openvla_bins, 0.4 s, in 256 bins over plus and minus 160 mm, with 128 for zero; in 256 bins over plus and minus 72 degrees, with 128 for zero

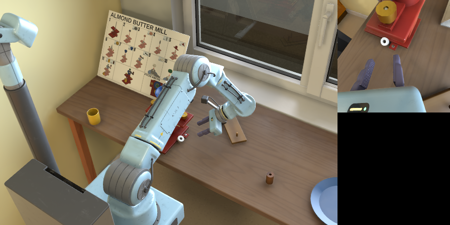R 126 46 1734, -78 40 49, 2 -76 65, 44. Camera 1295, -7 -73 -68

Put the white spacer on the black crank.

82 143 135 134 143 153 158
